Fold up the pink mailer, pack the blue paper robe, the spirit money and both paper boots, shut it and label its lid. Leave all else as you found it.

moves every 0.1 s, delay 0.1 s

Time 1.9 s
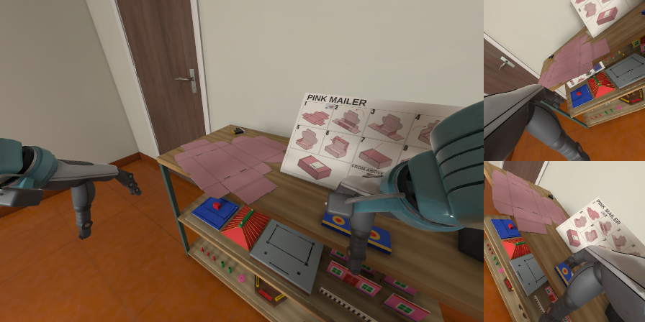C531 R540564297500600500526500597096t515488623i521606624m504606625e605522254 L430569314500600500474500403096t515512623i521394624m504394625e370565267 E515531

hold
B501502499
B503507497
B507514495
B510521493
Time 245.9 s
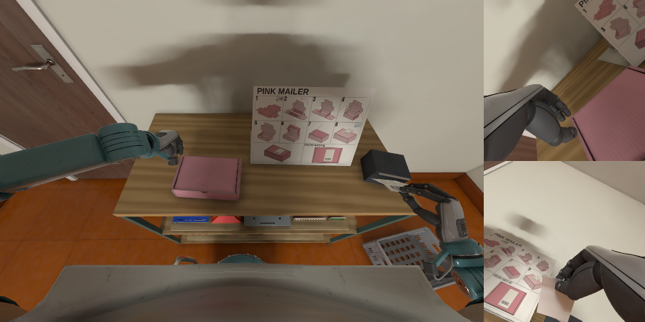C556 R613615297472544585513414549000t515541623i522551625m504554625e606579189 L444615330500600502493502400023t515472624i521435625m504434625e377563271 E500556

Rt502513495i498489495m500496498
Rt502510496i498491496m500497498
hold
B500504500
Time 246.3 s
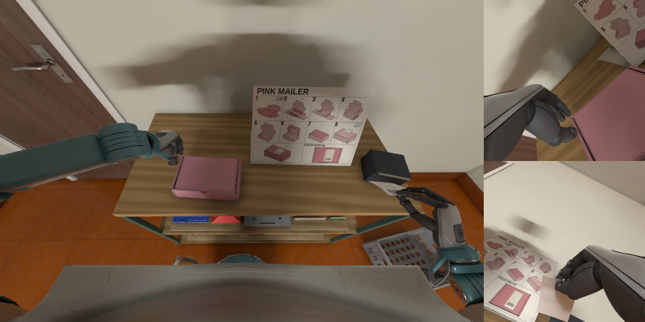C556 R611615295471543585513413548000t515541623i522551625m504553625e605578187 L444615330500600502493502400023t515472624i521435625m504434625e377563271 E500556

B500515500
B499530501
B498543501
B498552501
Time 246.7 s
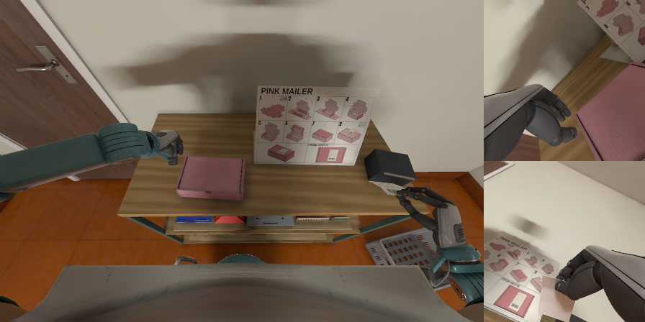C556 R611615295471543585513413548000t515541623i521551625m504553625e604578188 L444615330499600502493502400023t515472624i521435625m504434625e376563271 E500556

B499555501
B499552501
B499543501
B499531501
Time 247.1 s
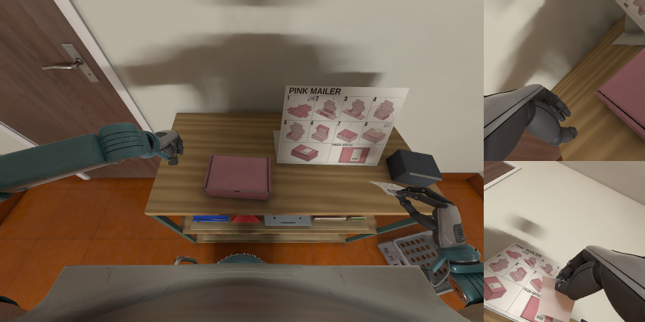C556 R611614295471543585513413548000t515541623i521551625m504553625e605578187 L444615330500600502493502400023t515472624i521435625m504434625e377563271 E500556

B499517501
hold
hold
hold
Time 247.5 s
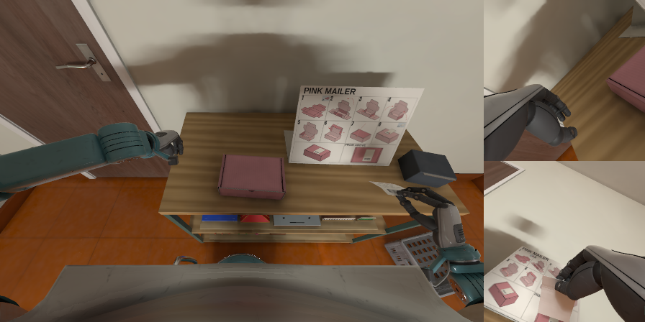C556 R612614295471543585513413548000t515541623i521551625m504553625e605578188 L444615330500600502493502400023t515472624i521435625m504434625e377563271 E500556

hold
hold
Rm501498500
hold
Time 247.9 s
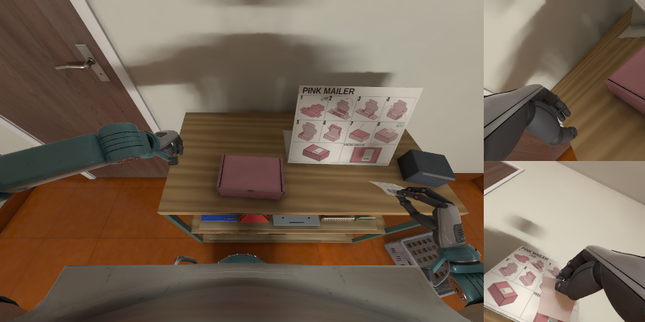C556 R611614295471543585513413548000t515541623i521551625m504553625e605578188 L444615330500600502493502400023t515472624i521435625m504434625e377563271 E500556

hold
R482497510499496501500 L519500501
R464495521498492501500 L538500501
R456495526497491502500 L547500502
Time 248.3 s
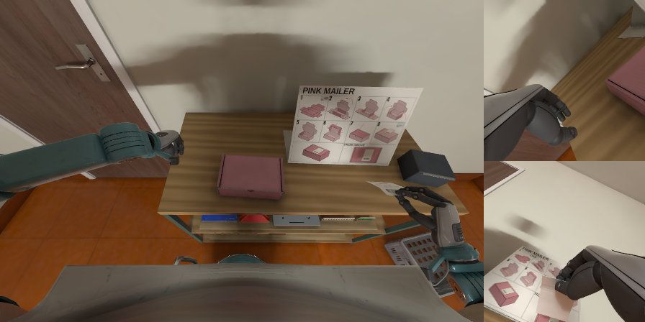C556 R609614297469543585512414549000t515541623i521551625m505554626e606579188 L447615330500600502493502400023t515472624i521435625m504434625e379565273 E500556

R455495525497491502500t503512496i499490495m500496498 L547500502
R454494523497491501500t503514495i499488495 L546500501500501500500e538511528
R454495522498492501500t503516494i499487494m500495497 L546500501e539509525
R453496518499494501500 L546500502e541509522
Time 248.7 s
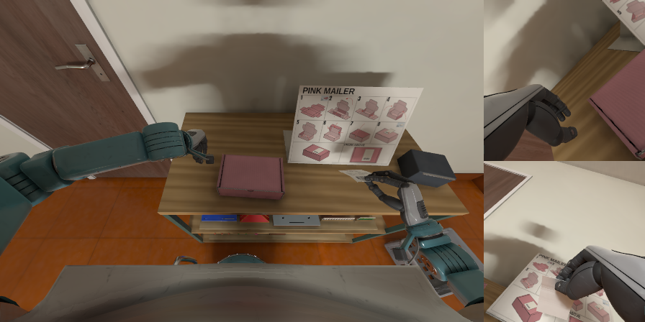C556 R589612307457546578507416554000t516541623i521551625m504554625e608581194 L467615331500600502493502400023t515472624i521435625m504434625e394571285 E500556

R452497514499496500500 L543500501e539508519
R450499511500498500500 L527500500
R449500509 L510500500
R447500507501500499500
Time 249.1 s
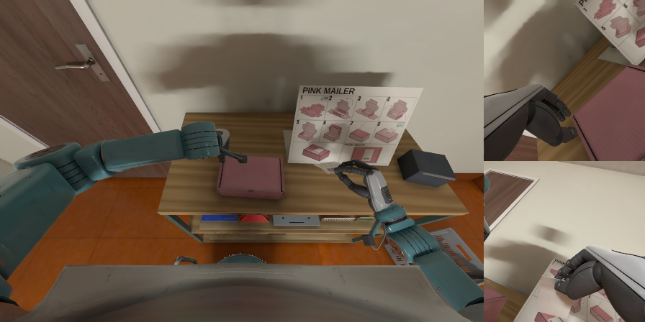C556 R568611314452546575505417555000t516541624i524550625m504554625e604589199 L483615331499600502492502400023t515472624i521435625m504434625e409574293 E500556

R447500506502501499500
R448500506
R448500506501501499500i496487493
R448500506
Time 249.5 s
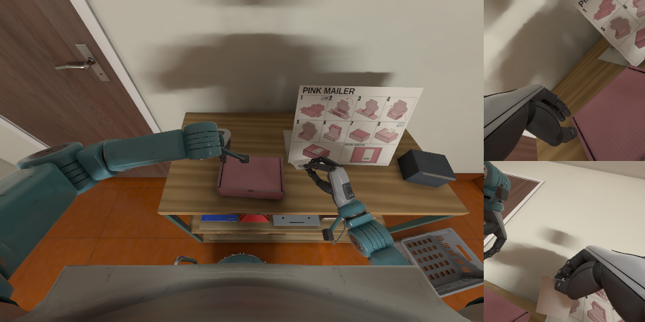C556 R546611317453545576504415553000t516541624i524550625m504554625e589601201 L483615331500600502492502400023t515472624i521435625m504434625e409574293 E500556

R448500506501500500500
R449501507502500500500t504517493i493488494
R449501507
R448500506501501499500
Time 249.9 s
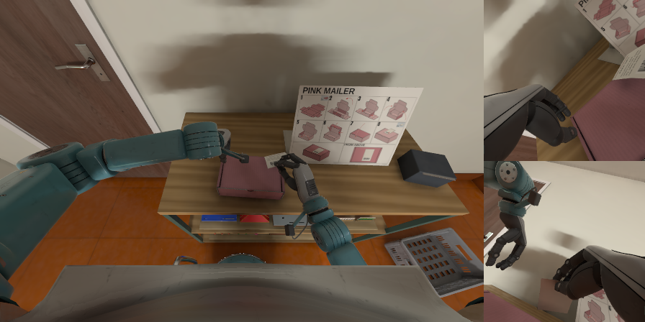C556 R521611320455544578504414551000t515541624i524548624m504554625e566610205 L483615331500600502492502400023t515472624i521435625m504434625e409574293 E500556

R451500506
R469500504t506514494i497490495
Rt506516493i497489494
Rt506514494i497490495
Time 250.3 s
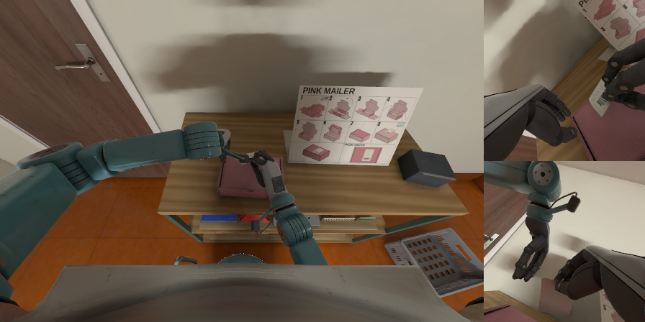C556 R505611322456544579504414550000t515541623i523549624m504554625e553611207 L484615331500600502492502400023t515472624i521435625m504434625e409574293 E500556

Rt505511496i497492496m500496498
hold
R500500500i499493497
Rt506512496
